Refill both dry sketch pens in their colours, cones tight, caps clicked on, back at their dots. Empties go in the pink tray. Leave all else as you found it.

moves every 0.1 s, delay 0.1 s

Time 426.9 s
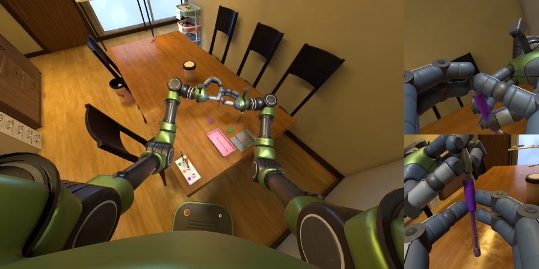C557 R526622396416499554554504584005t500488645i512510646m488510646e567640298 L526609397595480526532548418000t500510629i512494630m488491631e455635314

L500501498
L500502498
L499502499
L499502499
L499502499
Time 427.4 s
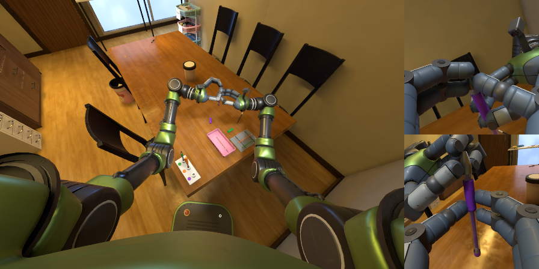C557 R526622396416499554554504584005t500488645i512510646m488510646e567640298 L526609397595480526532548418000t500510629i512494630m488491631e455635314

hold
hold
L500501499
hold
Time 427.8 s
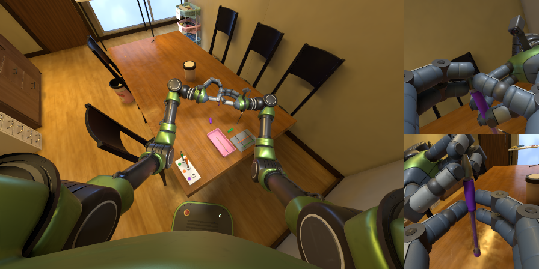C557 R526622396416499554554504584005t500488645i512511646m488510646e567640298 L526610397595481526532548418000t500510629i512494630m488491631e455635314

hold
hold
Lt500499500
Lm500501500
Lt500501500i500499500m500499500
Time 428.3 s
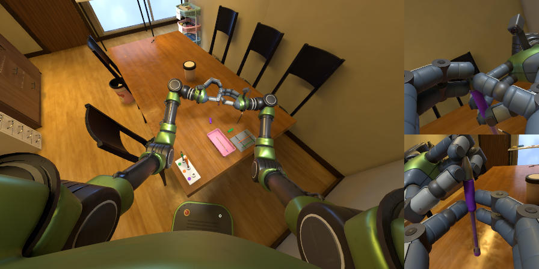C557 R526622396416499554554504584005t500489645i512511646m488510646e567640298 L526610397595481526532548418000t500510629i512494630m488491631e455635314

Lt500502500i500497500m500498500
Lt500504500i500496500m500496500
Lt500505500i500495500m500495500
Lt500511500i500488500m500490500
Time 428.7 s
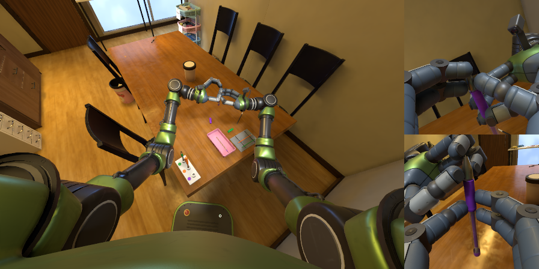C557 R526622396416499554554504584005t500489645i512511646m488510646e567640298 L526610397595480526532548418004t500512629i512492630m488489631e455635314

Lt500509500
Li500491501
hold
hold
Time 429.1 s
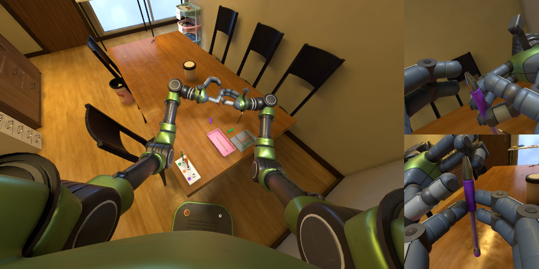C557 R526622396416499554554504584005t500489645i512511646m488510646e567640298 L526610397595480526532548418024t500522629i512481630m488480631e455635314

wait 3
L499499498
L496500498
L493500497
L486502495
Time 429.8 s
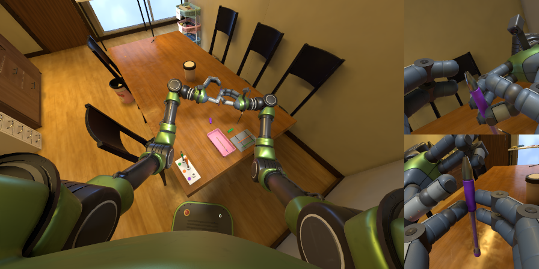C557 R526622396416499554554504584005t500489645i512511646m488510646e567640298 L526610397595481526532548418026t500522629i512479631m488479631e455635314

L481503494m500499500
L476506493498500499500
L475508494495499498500t500501500i500499500
L476512495490498497500m500499500
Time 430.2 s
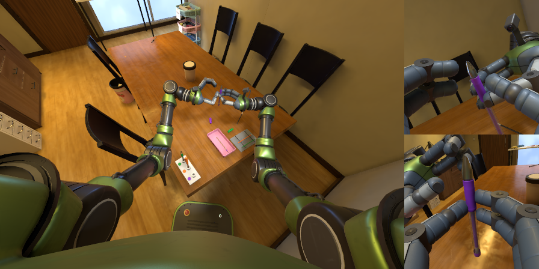C557 R526622396416499554554504584005t500489645i512511646m488510646e567640298 L519612395595480526532547418027t500522629i512479631m488479631e453637312

L477514497486497495500t500502501i500498500m500498500
L479516499483496494500
L479518500481496493500t500502500i500498500m500498500
L480519500480495493500
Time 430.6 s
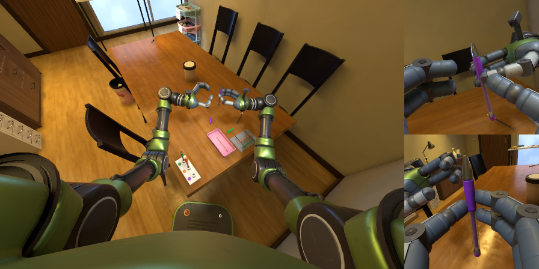C557 R526622396416499554554504584005t500489645i512511646m488510646e567640298 L512617395592480533538532413030t500524630i512477631m488477631e450640308

L480520500480495492500t500502500i500498500m500499500
L481518500481495493500t500501500
L482516500482496493500t500501500m500499500
L486513500486497495500
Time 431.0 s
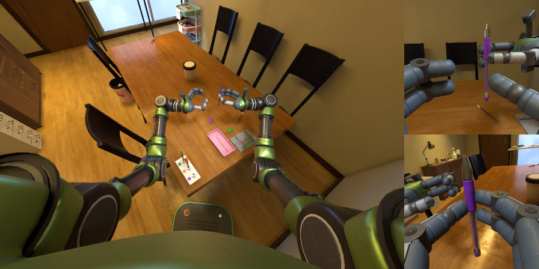C557 R526622396416499554554504584005t500489645i512511646m488510646e567640298 L505623396589481542544508411033t500526630i512475631m488476631e447644302

L490509499490498496500
L494505499494499498500
hold
hold
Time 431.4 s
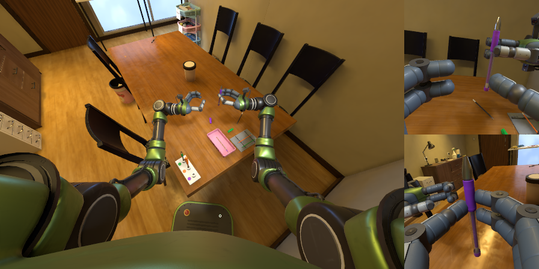C557 R526622396416499554554504584005t500489645i512511646m488510646e567640298 L502627396587483546546495411034t500526630i512475631m488475631e446646299

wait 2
Lt500506506i500494505m500494505
Lt500522515i500479514m500479514
Lt500538516i500462516m500462516
Lt500539510i500458510m500458510
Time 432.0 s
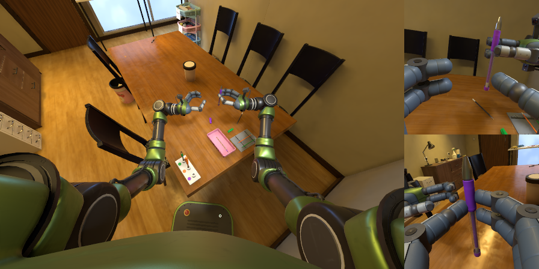C557 R526622396416499554554504584005t500489645i512511646m488510646e567640298 L502627396587483546546495411047t500533636i512469637m488469637e446646299

Lt500526503
Lt500515499i500486499m500485499
hold
Lm500499500
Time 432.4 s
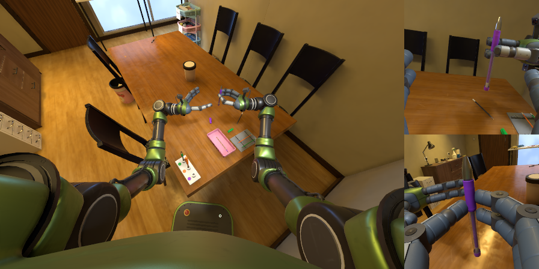C557 R526622396416499554554504584005t500489645i512511646m488510646e567640298 L502627396587483546546495411126t500572646i512427647m488427647e446646299

Lt500499500
L500500499499499499500t500495501i500504501m500504501
L499501499497499498500t500497500i500503500m500504500
L498502499494498497500t500498501i500502501m500502501
L496503499492498497500t500497501i500502501m500502501
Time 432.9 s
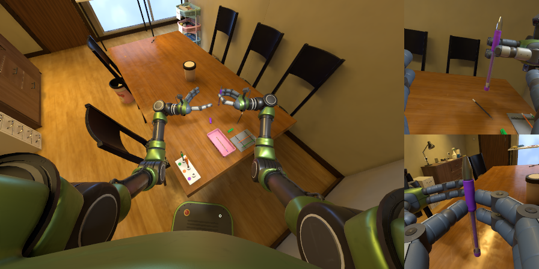C557 R526622396416499554554504584005t500489645i512511646m488510646e567640298 L502627396587483547547493412125t500571646i512429647m488429647e446646299

L495503499490498496500t500497499i500504499m500503499
L495504499488497496500i500503499m500503499
L495505499487497496500t500498499i500502499m500502499
L495505499487497496500t500496499i500504499m500503499
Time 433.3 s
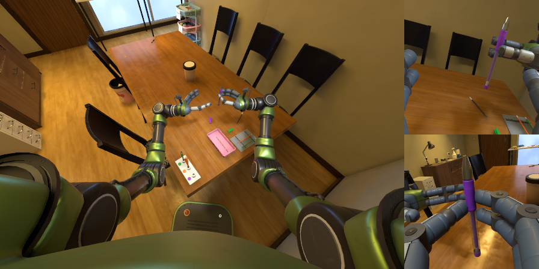C557 R526622396416499554554504584005t500489645i512511646m488510646e567640298 L500628396585485551548482414118t500568646i512433647m488432647e446647296

L494505499488497495500t500495500m500504500
L494504499488497495500t500495500i500505500m500504500
L494504499488497495500t500495500i500505500m500505500
R499500499 L495504499488497495500t500495500i500506500
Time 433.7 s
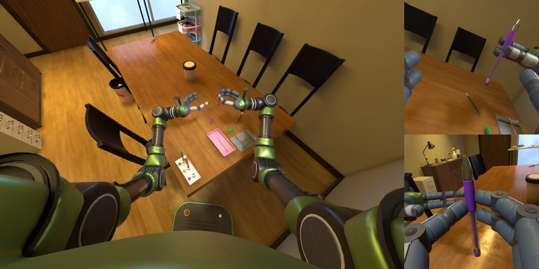C557 R526622396416499554554504584005t500489645i512511646m488510646e567640298 L499630396582489556550467420110t500563645i512437646m488436647e446649293

R498502500502501499500 L495505499488497495500t500495500m500504500
R495505502505501496500 L495504499488497496500t500495500i500505500m500505500
R491509504510503493500 L494504500487497496500t500495500i500505500
R486514507514504489500 L494505500487497496500t500495500i500506500m500508500
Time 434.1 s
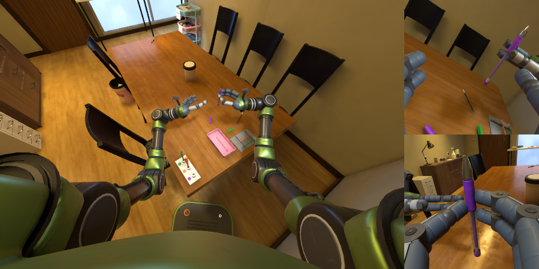C557 R526623397416499554554501584005t500489645i512511646m488510646e567640298 L497632396580492560550454427099t500558645i512443646m488441647e445650289

R483517508518506487500 L494504499488497495500t500495500i500506500m500505500
R482519509520507485500 L495504499488497495500t500495500i500506500m500505500
R481520509520507484500 L495504499488497495500t500495500i500505500m500505500
R481521509520507484500 L495505499488497495500t500495500i500506500m500505500
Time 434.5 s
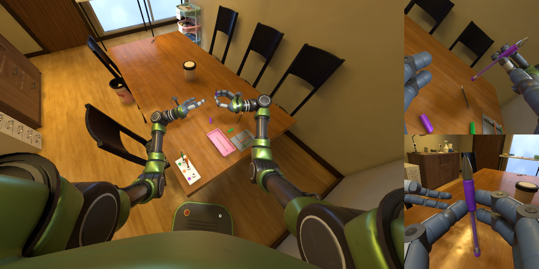C557 R521628400419500559558479579005t500489645i512511646m488510646e564641297 L495634397577498563550441437086t500552645i512450646m488447647e445652286

R481521510520507484500 L495504499488497496500t500495500i500505500m500505500
R481521510520507484500 L495504500488497496500t500495500i500506500m500505500
R481521510521507484500 L495504500487497496500t500495500i500505500m500505500
R481521510521507484500 L495504500488497495500t500495500i500505500m500505500
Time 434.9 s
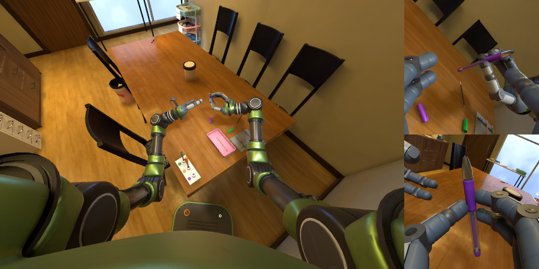C557 R513635400424500565556451567005t500489645i512511646m488510646e560642291 L492635394575503566549430448075t500546645i512456646m488453647e445652279

R480521509521506484500 L495504499488497495500t500495500i500505500m500505500
R481521509520507484500 L495504499488497495500t500495500i500505500m500505500
R481521509520507484500 L495504499487497495500t500495500i500505500m500505500
R481520510520507485500 L495504500487497496500t500495500i500505500m500505500
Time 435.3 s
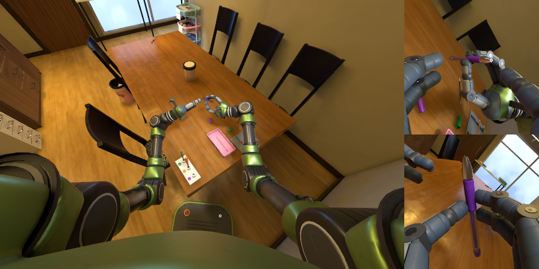C557 R507642404428497570549427548005t500489645i512511646m488510646e556644288 L490637394573509568546421460063t500540645i512461646m488459647e445653277

R482520510519507485500 L495505500488497496500t500495500i500505500m500505500
R483519509518506486500 L495504500488497496500t500495500i500505500m500505500
R486515507515505488500 L495504499488497495500t500495500i500505500m500505500
R490511504511504492500 L495504499488497495500t500495500i500505500m500505500
